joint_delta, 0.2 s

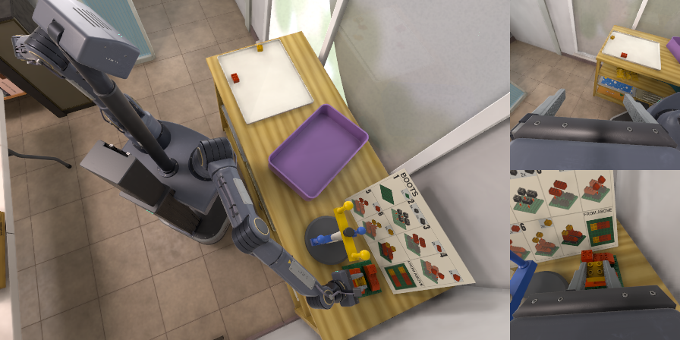R joints -44 -62 -128 44 -152 -47 -92, -106 -883 117, 53 -67 -51, -79 -62 -1, 30. L joints 70 -16 -16 115 42 85 56, 216 423 318, 71 -34 -62, -43 -90 0, 110. Torso joints 520. Base. Camera -247 -487 1156, 33 13 -94, 43 -90 2

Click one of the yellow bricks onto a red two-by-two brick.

R493498499501500508500471 B500500500
